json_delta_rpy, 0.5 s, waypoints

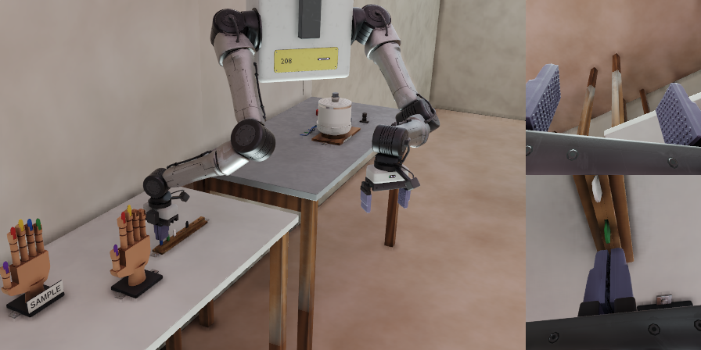R 180 -486 833, 0 0 -100, 70 71 0, 1. L 576 53 1051, 0 0 -100, 0 -100 0, 94. Camera 1875 -636 1719, -89 25 -38, 27 96 0

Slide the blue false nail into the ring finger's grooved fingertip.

{"right": {"position": {"x": 29.2, "y": -11.8, "z": 125.7}, "rotation": {"roll": 0.0, "pitch": 0.1, "yaw": -0.1}, "grip": 0.00}, "left": {"position": {"x": 0.2, "y": -0.1, "z": 0.2}, "rotation": {"roll": 0.0, "pitch": 0.0, "yaw": 0.1}}}
